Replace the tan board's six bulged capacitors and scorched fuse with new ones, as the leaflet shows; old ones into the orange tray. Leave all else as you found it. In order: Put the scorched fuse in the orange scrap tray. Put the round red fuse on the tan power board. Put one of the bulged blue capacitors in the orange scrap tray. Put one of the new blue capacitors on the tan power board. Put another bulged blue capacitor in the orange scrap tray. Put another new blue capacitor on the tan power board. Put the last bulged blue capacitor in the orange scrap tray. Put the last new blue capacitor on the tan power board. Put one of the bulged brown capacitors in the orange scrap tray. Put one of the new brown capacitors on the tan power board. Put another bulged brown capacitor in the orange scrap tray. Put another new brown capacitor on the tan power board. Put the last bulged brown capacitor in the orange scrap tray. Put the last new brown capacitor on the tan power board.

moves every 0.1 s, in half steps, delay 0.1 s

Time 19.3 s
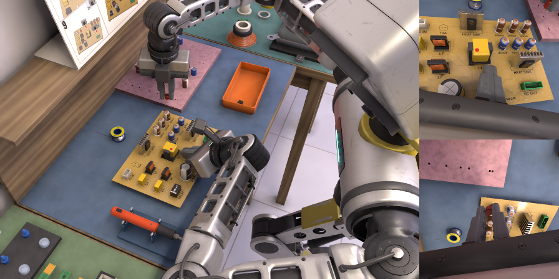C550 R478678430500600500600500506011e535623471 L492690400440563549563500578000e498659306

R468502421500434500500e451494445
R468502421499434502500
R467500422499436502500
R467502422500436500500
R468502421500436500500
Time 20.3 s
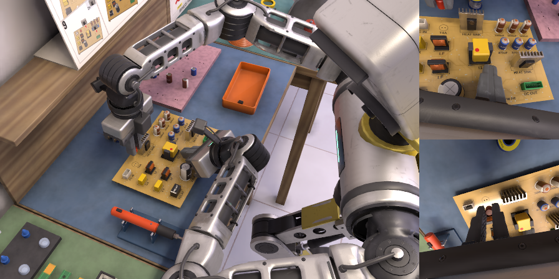C550 R464683392500600500541500591011e516627442 L492690399440563549563500578000e498659306

R500524500
hold
hold
hold
R499510502500498500490
R499518502
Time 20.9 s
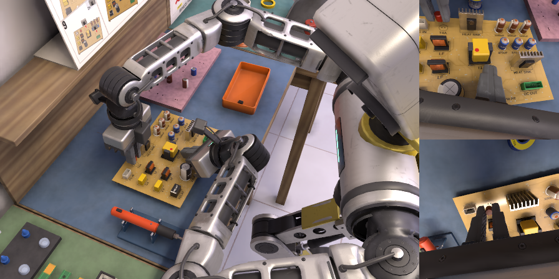C550 R464686392500600500541500591011e515629442 L492690400440563549563500578000e498659306

R499520502
R499516502
hold
hold
hold
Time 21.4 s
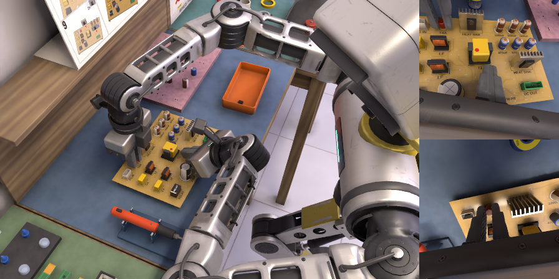C550 R464690392500600500540500592010e515630442 L492690400440563549563500578000e498659306

R500508500
R500514500
R500518500
R500524500
R500526500
